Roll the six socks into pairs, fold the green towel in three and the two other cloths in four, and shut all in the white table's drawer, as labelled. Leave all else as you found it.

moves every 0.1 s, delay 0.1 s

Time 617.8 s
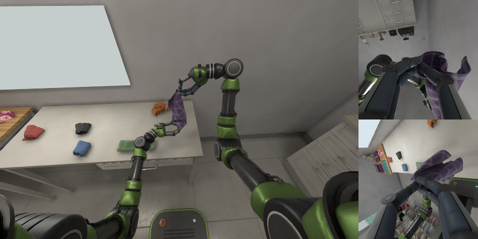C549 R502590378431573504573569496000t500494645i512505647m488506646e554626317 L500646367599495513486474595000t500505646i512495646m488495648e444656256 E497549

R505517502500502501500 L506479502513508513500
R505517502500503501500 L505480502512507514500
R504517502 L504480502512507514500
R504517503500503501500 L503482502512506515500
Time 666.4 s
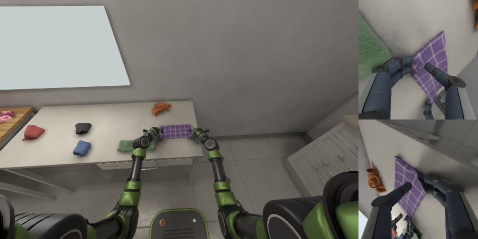C548 R522691385468576556539565434024t500479646i512520647m488520646e554657255 L465691381523585547537448577024t500522645i512480647m488480646e444657255 E497549

R500499498497500498500 L500499498498500501500
R500499497494500496500 L500499497495500503500
R500499496489500494500 L500499495491500505500
R501499494486500492500 L500499493489500506500
R501499492484500491500 L499499491487500506500
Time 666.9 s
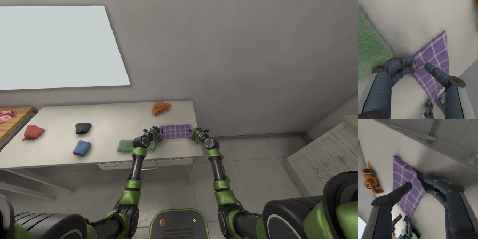C548 R522691384471582550542558430024t500479646i512520647m488520646e553657258 L465691380520589542539454580024t500522645i512480647m488480646e445656258 E497549

R501498491484500490500 L499499490487500506500
R501498489484500490500 L500498489486500506500
R501497487484500490500 L500498487487500507500
R501495487485500491500 L500496487487500506500
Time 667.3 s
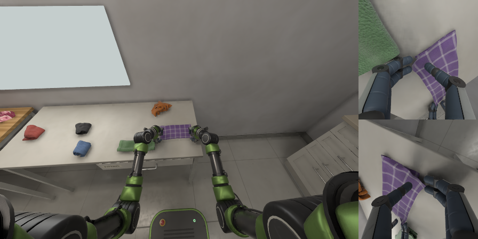C549 R523691381479591536547541422024t500479646i512520647m488520646e553656262 L465691377515594530541467585024t500522645i512480647m488480646e445656260 E497549

R502491488486501492500 L500492488489500506500
R502486491490500494500 L499487491492500504500
R502483494493500496500 L498483494495500503500
R502480497 L497480496
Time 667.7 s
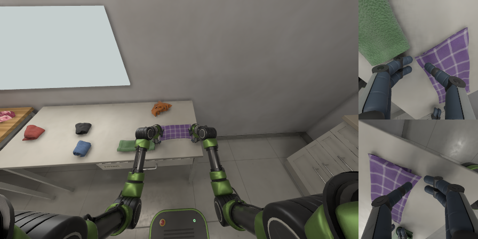C549 R524688376489597520549523416024t500479646i512520647m488520646e551655267 L465688373508598516543482588024t500522645i512480647m488480646e446655264 E497549

R502479498 L497479498498500501500
R503479500499500500500 L497479500
R503479502 L497479502
R503480506 L497480505
